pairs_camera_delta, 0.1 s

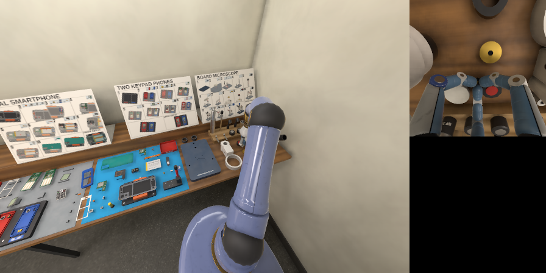R 254 49 865, 5 73 68, -96 -15 23, 7, tips 0 -11 132, 10 6 133, -10 5 132. Base. Camera 648, 0 -72 -69

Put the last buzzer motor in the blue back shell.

position x=-10 y=-9 z=-7 rotation rx=+0.0 ry=-0.4 rz=+0.4 grip=-7 thumb thumb_x=+0 thumb_y=+1 thumb_z=-1 index index_x=-2 index_y=-2 index_z=-1 middle middle_x=+2 middle_y=-1 middle_z=-1 | base forward=+0 left=+0 turn_left=+0.0
